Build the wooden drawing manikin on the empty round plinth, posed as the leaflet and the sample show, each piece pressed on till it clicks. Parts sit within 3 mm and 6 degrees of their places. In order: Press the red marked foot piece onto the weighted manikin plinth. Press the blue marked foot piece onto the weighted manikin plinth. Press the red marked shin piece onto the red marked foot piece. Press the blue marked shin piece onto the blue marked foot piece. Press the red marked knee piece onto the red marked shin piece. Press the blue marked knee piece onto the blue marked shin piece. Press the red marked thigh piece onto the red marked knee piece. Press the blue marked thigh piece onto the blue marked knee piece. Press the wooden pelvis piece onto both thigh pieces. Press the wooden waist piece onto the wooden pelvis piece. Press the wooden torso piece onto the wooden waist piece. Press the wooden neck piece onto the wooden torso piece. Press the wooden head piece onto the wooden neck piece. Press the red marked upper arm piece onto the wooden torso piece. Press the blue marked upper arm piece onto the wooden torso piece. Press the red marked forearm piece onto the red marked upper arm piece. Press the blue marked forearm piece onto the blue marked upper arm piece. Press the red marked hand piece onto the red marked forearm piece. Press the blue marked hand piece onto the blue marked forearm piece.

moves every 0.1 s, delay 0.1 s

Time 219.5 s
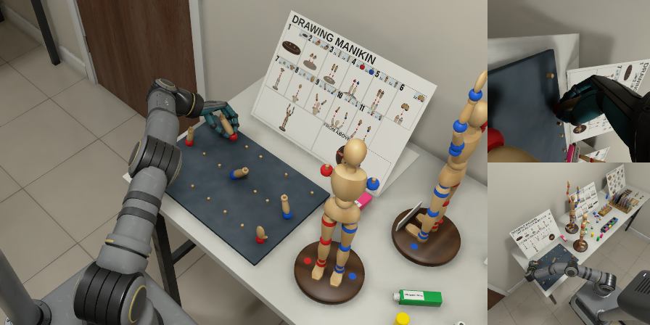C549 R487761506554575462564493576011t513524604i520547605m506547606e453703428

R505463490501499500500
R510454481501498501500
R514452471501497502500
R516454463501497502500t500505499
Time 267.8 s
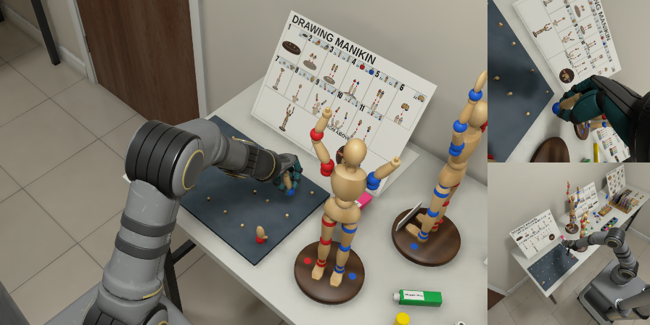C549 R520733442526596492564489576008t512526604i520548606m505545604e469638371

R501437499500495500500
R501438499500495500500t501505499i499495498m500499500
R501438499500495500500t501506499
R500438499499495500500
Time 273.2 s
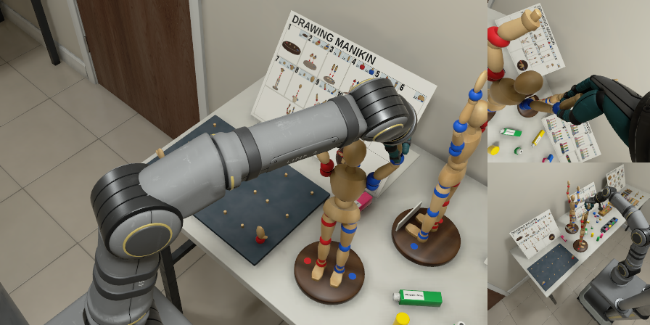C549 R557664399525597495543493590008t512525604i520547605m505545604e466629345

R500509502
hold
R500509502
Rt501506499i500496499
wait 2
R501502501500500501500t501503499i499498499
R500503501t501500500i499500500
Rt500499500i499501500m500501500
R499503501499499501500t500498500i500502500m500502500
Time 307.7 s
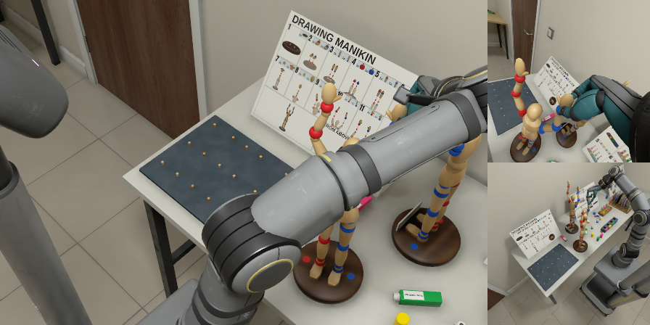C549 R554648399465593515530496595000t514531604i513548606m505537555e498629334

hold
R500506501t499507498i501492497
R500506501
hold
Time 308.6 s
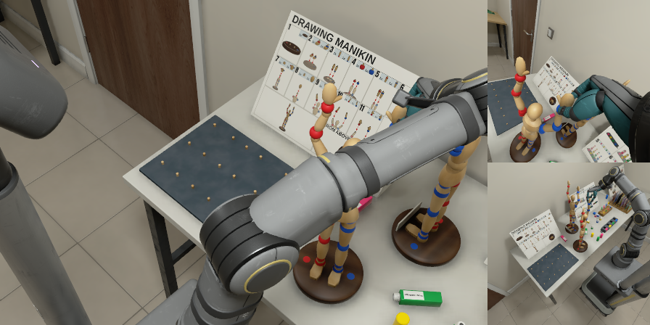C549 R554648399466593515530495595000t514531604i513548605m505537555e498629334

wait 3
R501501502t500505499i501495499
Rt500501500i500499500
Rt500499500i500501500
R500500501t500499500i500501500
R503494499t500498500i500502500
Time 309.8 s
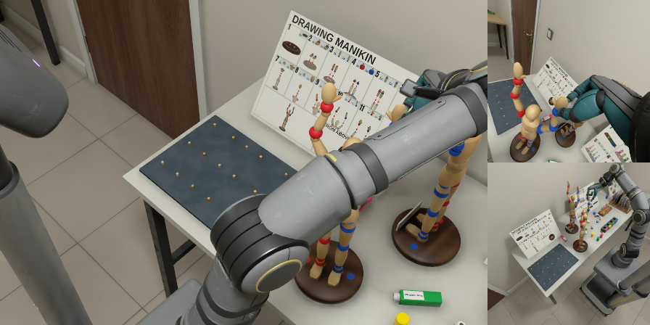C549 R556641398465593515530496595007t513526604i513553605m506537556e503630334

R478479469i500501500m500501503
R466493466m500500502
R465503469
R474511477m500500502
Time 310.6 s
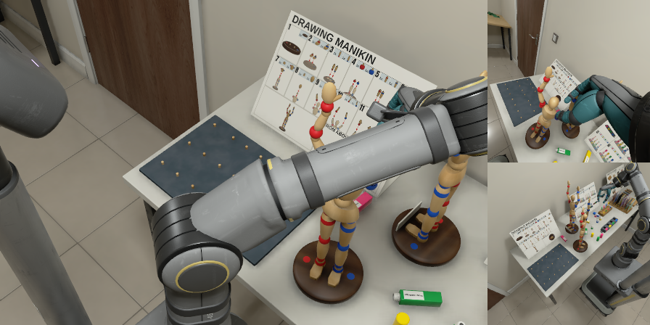C549 R542638382465593515530496595011t513523605i513556605m506537562e483627333

hold
hold
hold
hold
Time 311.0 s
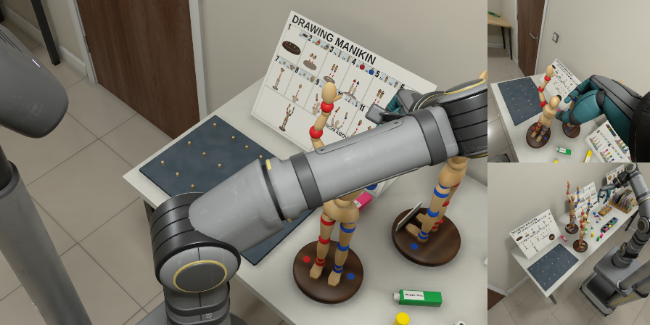C549 R542638382465593515530496595011t513523605i513556605m506537562e483627333

hold
hold
hold
hold
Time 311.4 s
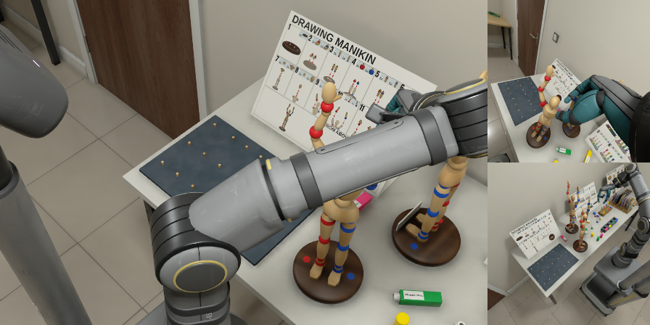C549 R542638382465593515530496595011t513523605i513556605m506537562e483627333

hold
hold
hold
hold
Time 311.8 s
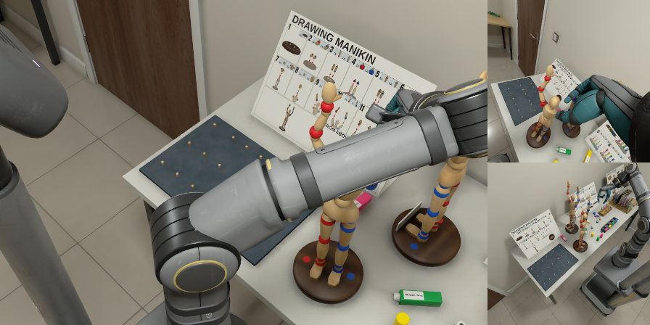C549 R542638382465593515530496595011t513523605i513556605m506537562e483627333

done
